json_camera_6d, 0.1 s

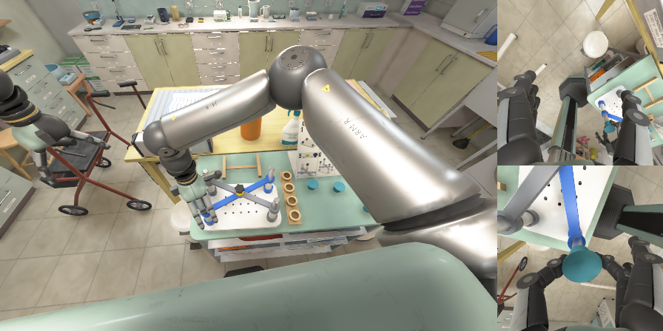R -165 133 604, 6 66 74, 46 64 -61, 31, tips 0 -24 143, 23 79 145, 0 24 147, -23 78 145. L -496 -17 503, 0 60 80, 64 -61 46, 126, tips 0 76 145, 23 -74 147, 0 -74 147, -23 -74 147. Base. Camera 760, 0 -59 -80
{"right": {"position": [-0.165, 0.133, 0.604], "rotation": [0.884, -0.383, 0.268, 0.463, 0.642, -0.612], "gripper": 0.031, "thumb": [0.000, -0.024, 0.143], "index": [0.023, 0.079, 0.145], "middle": [0.000, 0.024, 0.147], "ring": [-0.023, 0.078, 0.145]}, "left": {"position": [-0.496, -0.017, 0.503], "rotation": [-0.768, -0.515, 0.381, 0.641, -0.613, 0.462], "gripper": 0.126, "thumb": [0.000, 0.076, 0.145], "index": [0.023, -0.074, 0.147], "middle": [0.000, -0.074, 0.147], "ring": [-0.023, -0.074, 0.147]}, "base": [0.000, 0.000, 0.000]}

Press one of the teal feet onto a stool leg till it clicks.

{"right": {"position": [-0.165, 0.135, 0.606], "rotation": [0.884, -0.384, 0.267, 0.463, 0.640, -0.613], "gripper": 0.032, "thumb": [0.000, -0.025, 0.143], "index": [0.023, 0.079, 0.145], "middle": [0.000, 0.024, 0.146], "ring": [-0.023, 0.078, 0.145]}, "left": {"position": [-0.496, -0.017, 0.503], "rotation": [-0.768, -0.515, 0.381, 0.641, -0.613, 0.462], "gripper": 0.126, "thumb": [0.000, 0.076, 0.145], "index": [0.023, -0.074, 0.147], "middle": [0.000, -0.074, 0.147], "ring": [-0.023, -0.074, 0.147]}, "base": [0.000, 0.000, 0.000]}
